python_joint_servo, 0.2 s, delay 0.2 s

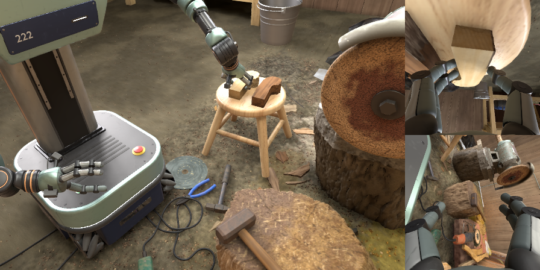R joints -46 6 105 107 -50 -105, 258 -84 358, 61 77 -19, 33 -2 94, 102, tips 0 -60 145, 12 59 147, -12 59 147. L joints -37 61 108 22 -83 40, 240 588 338, -12 55 -82, -97 -23 -1, 53, tips 0 35 146, 12 -35 146, -12 -34 147. Torso joints 284. Camera 850 -280 950, -53 55 -64, 75 66 -5
right.servo_j([-0.805, 0.100, 1.835, 1.861, -0.877, -1.840])
right.gripper.move(0.102)
right.move_thumb(0.000, -0.060, 0.145)
right.move_index(0.012, 0.059, 0.147)
right.move_middle(-0.012, 0.059, 0.147)
left.servo_j([-0.641, 1.061, 1.881, 0.380, -1.450, 0.691])
left.gripper.move(0.053)
left.move_thumb(0.000, 0.035, 0.146)
left.move_index(0.012, -0.035, 0.146)
left.move_middle(-0.012, -0.034, 0.147)
torso.move(0.284)

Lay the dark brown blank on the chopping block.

right.servo_j([-0.806, 0.100, 1.836, 1.860, -0.877, -1.839])
right.gripper.move(0.103)
left.servo_j([-0.633, 1.273, 1.968, 0.541, -1.454, 0.839])
left.gripper.move(0.087)
left.move_thumb(0.000, 0.053, 0.146)
left.move_index(0.012, -0.052, 0.147)
left.move_middle(-0.012, -0.051, 0.147)
